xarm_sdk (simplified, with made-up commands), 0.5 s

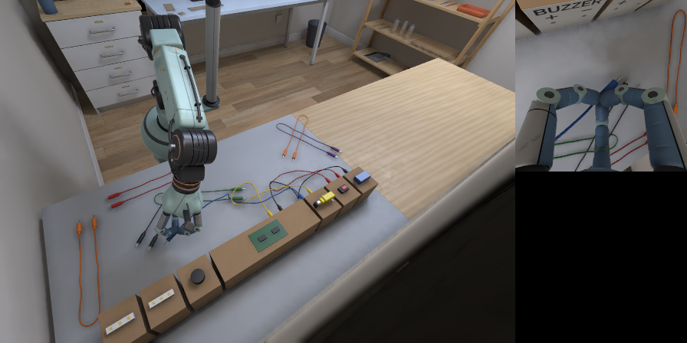R 573 -198 62, 13 -39 -91, -71 -68 19, 1, tips 0 -9 133, 7 4 130, -7 6 133. Base. Camera 885 -190 636, -50 38 -78, 54 84 6
arm.set_servo_cartesian([573.4, -198.1, 61.9, 168.0, -21.4, -42.0])
arm.set_gripper_position(9)
arm.move_thumb(0.0, -9.2, 132.6)
arm.move_index(6.9, 3.7, 129.5)
arm.move_middle(-7.1, 5.8, 133.0)
base.move(0.0, 0.0, 0.0)

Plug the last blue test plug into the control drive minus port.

arm.set_servo_cartesian([584.0, -74.5, 61.1, 167.0, -26.8, 4.4])
arm.set_gripper_position(0)
arm.move_thumb(0.0, -2.0, 127.6)
arm.move_index(2.3, 1.2, 127.0)
arm.move_middle(3.0, -2.0, 125.2)
base.move(0.2, 0.0, 0.0)
